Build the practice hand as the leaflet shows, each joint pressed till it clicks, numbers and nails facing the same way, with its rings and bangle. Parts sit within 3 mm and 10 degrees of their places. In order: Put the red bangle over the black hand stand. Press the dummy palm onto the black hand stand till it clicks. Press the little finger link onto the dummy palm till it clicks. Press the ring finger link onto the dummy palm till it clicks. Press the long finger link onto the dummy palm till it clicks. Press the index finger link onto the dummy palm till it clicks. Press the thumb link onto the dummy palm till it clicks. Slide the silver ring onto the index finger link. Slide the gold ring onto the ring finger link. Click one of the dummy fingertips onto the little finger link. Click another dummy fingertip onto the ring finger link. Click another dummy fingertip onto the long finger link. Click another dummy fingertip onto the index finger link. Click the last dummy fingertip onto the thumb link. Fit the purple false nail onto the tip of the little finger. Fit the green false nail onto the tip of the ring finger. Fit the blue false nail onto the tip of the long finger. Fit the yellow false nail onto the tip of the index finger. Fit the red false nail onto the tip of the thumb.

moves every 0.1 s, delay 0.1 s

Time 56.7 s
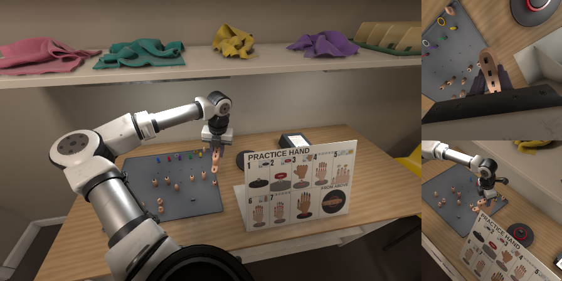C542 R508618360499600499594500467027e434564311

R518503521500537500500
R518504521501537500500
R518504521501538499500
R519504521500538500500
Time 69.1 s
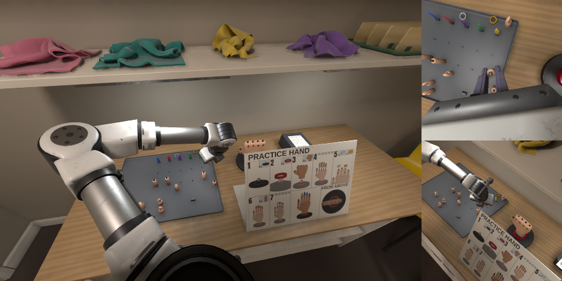C542 R497631363477591535584500554015e431556305

R529489511500537500500
R529488511500537499500
R529488511500536499500
R529488511500536499500
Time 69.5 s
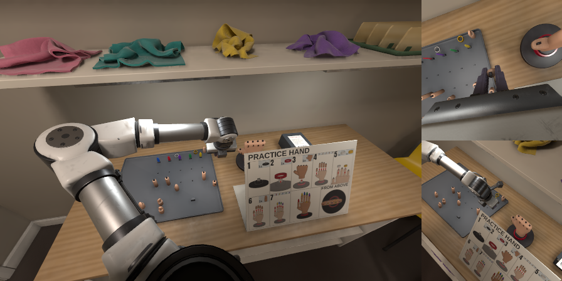C542 R509626368498591542600500504015e430556304

R529488510500537500500
R529488509501537500500
R529488508501537500500
R528488508500537500500
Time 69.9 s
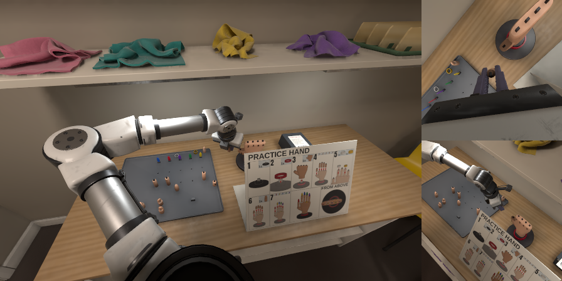C542 R522620372520591537588500452015e431559307

R528488508500536500500
R527488508500536500500
R527489507500537500500
R527490507501535499500
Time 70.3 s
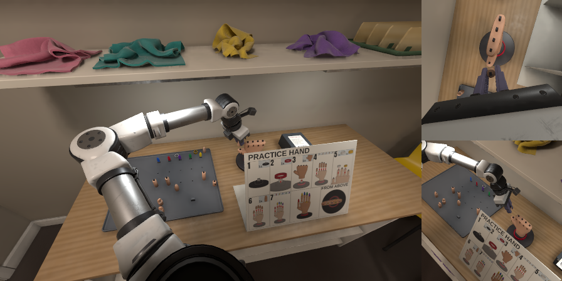C542 R534615375536591521551500414015e437565313

R529493508501527500500
R532495510500518500500
R536499511500509500500
R538502511
